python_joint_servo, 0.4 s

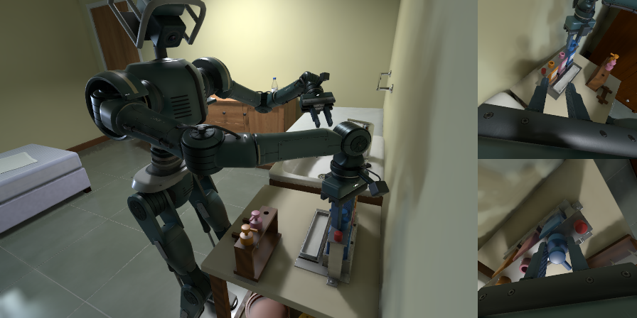R joints 77 11 -77 47 -106 89 63, 608 -108 141, 0 0 -100, -46 -89 0, 32. L joints 34 54 -22 110 -87 63 -29, 501 195 285, 42 -73 -53, -87 -49 -1, 30. Torso joints 446. Base. Camera 642 -641 546, -45 79 -42, 88 46 -8
right.servo_j([1.350, 0.184, -1.343, 0.825, -1.857, 1.554, 1.094])
right.gripper.move(0.032)
left.servo_j([0.598, 0.950, -0.382, 1.916, -1.514, 1.101, -0.513])
left.gripper.move(0.030)
torso.move(0.446)
base.move(0.000, 0.000, 0.000)

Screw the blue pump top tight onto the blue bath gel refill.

right.servo_j([1.347, 0.182, -1.348, 0.826, -1.862, 1.554, 1.115])
right.gripper.move(0.046)
